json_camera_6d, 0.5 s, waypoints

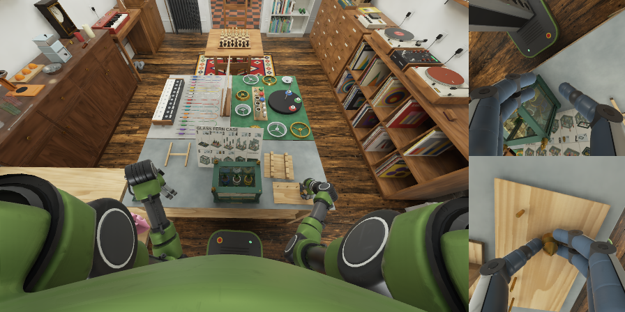R 426 229 976, 0 51 86, 26 83 -49, 14, tips 0 -14 145, 12 16 146, -12 17 147. L -295 161 714, 24 61 75, -71 -42 57, 30, tips 0 25 146, 12 -23 146, -12 -23 147. Base. Camera 986, 0 -51 -86
{"right": {"position": [0.426, 0.229, 0.976], "rotation": [0.964, -0.226, 0.136, 0.264, 0.830, -0.491], "gripper": 0.014, "thumb": [0.000, -0.014, 0.145], "index": [0.012, 0.016, 0.146], "middle": [-0.012, 0.017, 0.147]}, "left": {"position": [-0.295, 0.161, 0.714], "rotation": [-0.663, 0.672, -0.331, -0.708, -0.418, 0.569], "gripper": 0.030, "thumb": [0.000, 0.025, 0.146], "index": [0.012, -0.023, 0.146], "middle": [-0.012, -0.023, 0.147]}, "base": [0.000, 0.000, 0.000]}

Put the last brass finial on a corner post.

{"right": {"position": [0.372, 0.204, 0.914], "rotation": [0.900, -0.377, 0.218, 0.435, 0.771, -0.465], "gripper": 0.000, "thumb": [0.000, -0.007, 0.142], "index": [0.012, 0.011, 0.144], "middle": [-0.012, 0.011, 0.145]}, "left": {"position": [-0.295, 0.161, 0.714], "rotation": [-0.663, 0.672, -0.331, -0.708, -0.417, 0.570], "gripper": 0.030, "thumb": [0.000, 0.025, 0.146], "index": [0.012, -0.022, 0.146], "middle": [-0.012, -0.024, 0.147]}, "base": [0.000, 0.000, 0.000]}
